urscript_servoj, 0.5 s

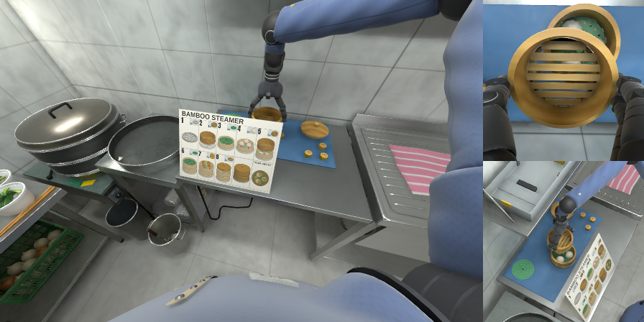R joints 117 28 -121 93 -71 22 82, 840 -176 154, 0 0 -100, 34 94 0, 151, tips 0 -90 177, 15 84 179, -15 84 179. Torso joints 666. Base. Camera 136 -9 619, 66 -3 -75, -5 -100 0
servoj([2.0360, 0.4850, -2.1151, 1.6162, -1.2421, 0.3849, 1.4346])
rq_move(2)
set_thumb([0.000, -0.090, 0.177])
set_index([0.015, 0.084, 0.179])
set_middle([-0.015, 0.084, 0.179])
set_torso([0.666])
set_base([0.000, 0.000, 0.0000])

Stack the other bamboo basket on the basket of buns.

servoj([2.0158, 0.4580, -2.0761, 1.6919, -1.2293, 0.3577, 1.5441])
rq_move(27)
set_thumb([0.000, -0.075, 0.182])
set_index([0.015, 0.072, 0.182])
set_middle([-0.015, 0.072, 0.182])
set_base([0.000, 0.000, -0.0001])
